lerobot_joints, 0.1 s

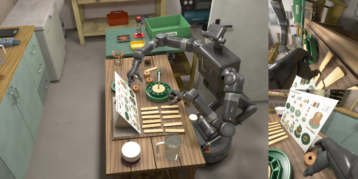R joints 92 53 -83 88 96 -48 25, 599 -198 90, -11 42 -90, 97 25 0, 69, tips 15 -10 123, 15 103 124, 6 43 74, -10 40 66, -22 39 59. L joints 40 39 -33 131 66 -70 -60, 426 69 70, 64 -20 -74, 30 95 0, 16, tips 15 -25 125, 15 -69 125, 6 -44 74, -10 -41 66, -22 -39 60. Torso joints 196. Base. Camera 1033 1177 1286, -22 -72 -66, -95 32 -4
{"right_j1.pos": 91.5, "right_j2.pos": 53.5, "right_j3.pos": -83.5, "right_j4.pos": 88.4, "right_j5.pos": 95.5, "right_j6.pos": -47.7, "right_j7.pos": 25.3, "right_grip.pos": 72, "right_thumb_x.pos": 15.3, "right_thumb_y.pos": -10.4, "right_thumb_z.pos": 123.4, "right_index_x.pos": 14.9, "right_index_y.pos": 103.5, "right_index_z.pos": 124.3, "right_middle_x.pos": 6.4, "right_middle_y.pos": 43.5, "right_middle_z.pos": 74.4, "right_ring_x.pos": -10.2, "right_ring_y.pos": 40.2, "right_ring_z.pos": 65.7, "right_little_x.pos": -21.6, "right_little_y.pos": 39.4, "right_little_z.pos": 59.3, "left_j1.pos": 40.4, "left_j2.pos": 39.5, "left_j3.pos": -32.9, "left_j4.pos": 131.3, "left_j5.pos": 66.2, "left_j6.pos": -69.6, "left_j7.pos": -60.5, "left_grip.pos": 17, "left_thumb_x.pos": 14.6, "left_thumb_y.pos": -24.8, "left_thumb_z.pos": 124.7, "left_index_x.pos": 15.4, "left_index_y.pos": -69.0, "left_index_z.pos": 125.4, "left_middle_x.pos": 6.4, "left_middle_y.pos": -43.7, "left_middle_z.pos": 74.1, "left_ring_x.pos": -10.0, "left_ring_y.pos": -40.6, "left_ring_z.pos": 66.1, "left_little_x.pos": -21.7, "left_little_y.pos": -39.1, "left_little_z.pos": 59.6, "t1.pos": 196.1, "forward.pos": 0.0, "left.pos": 0.0, "turn_left.pos": 0.0}

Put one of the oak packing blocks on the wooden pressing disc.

{"right_j1.pos": 91.1, "right_j2.pos": 53.4, "right_j3.pos": -83.6, "right_j4.pos": 88.3, "right_j5.pos": 95.3, "right_j6.pos": -47.3, "right_j7.pos": 25.3, "right_grip.pos": 51, "right_thumb_x.pos": 15.3, "right_thumb_y.pos": 4.6, "right_thumb_z.pos": 124.4, "right_index_x.pos": 14.9, "right_index_y.pos": 87.4, "right_index_z.pos": 125.3, "right_middle_x.pos": 6.4, "right_middle_y.pos": 43.5, "right_middle_z.pos": 74.5, "right_ring_x.pos": -10.2, "right_ring_y.pos": 40.2, "right_ring_z.pos": 65.5, "right_little_x.pos": -21.4, "right_little_y.pos": 39.4, "right_little_z.pos": 59.3, "left_j1.pos": 40.4, "left_j2.pos": 39.5, "left_j3.pos": -32.9, "left_j4.pos": 131.3, "left_j5.pos": 66.2, "left_j6.pos": -69.6, "left_j7.pos": -60.5, "left_grip.pos": 17, "left_thumb_x.pos": 14.7, "left_thumb_y.pos": -24.7, "left_thumb_z.pos": 124.7, "left_index_x.pos": 14.6, "left_index_y.pos": -68.9, "left_index_z.pos": 126.0, "left_middle_x.pos": 6.3, "left_middle_y.pos": -43.6, "left_middle_z.pos": 74.2, "left_ring_x.pos": -10.0, "left_ring_y.pos": -40.6, "left_ring_z.pos": 66.2, "left_little_x.pos": -21.5, "left_little_y.pos": -39.1, "left_little_z.pos": 59.7, "t1.pos": 196.0, "forward.pos": -0.1, "left.pos": 0.1, "turn_left.pos": 0.0}
